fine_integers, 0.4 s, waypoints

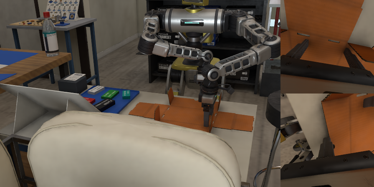R 275 87 23, 26 -1 -96, 96 -3 26, 0. L 464 146 15, 0 0 -100, 100 -5 0, 104. Base. Camera 1684 283 640, -87 -32 -38, -33 94 -4
27509,8699,2284,21140,20421,2768,0,46384,14636,1480,-22714,-21686,-39,10384,0,0,0

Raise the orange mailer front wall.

28141,8708,4284,21010,20281,2994,0,46111,14732,363,-22950,-21406,-75,10393,32,-13,-7
